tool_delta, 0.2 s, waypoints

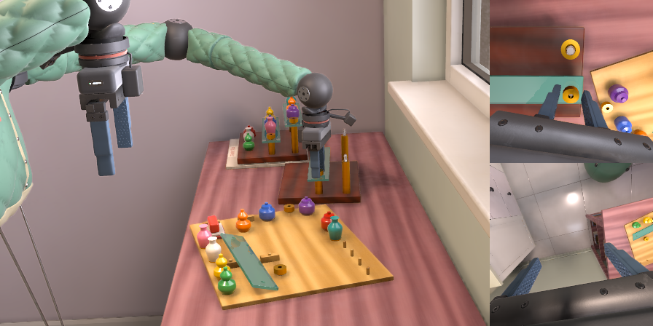R -194 283 944, 0 100 0, 4 0 100, 110. L 143 618 1773, 0 100 0, -34 0 -94, 37. Base. Camera 1463, -2 31 95, 100 7 0

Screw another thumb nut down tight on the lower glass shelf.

R500500500 L500500499500500445500 B500500500
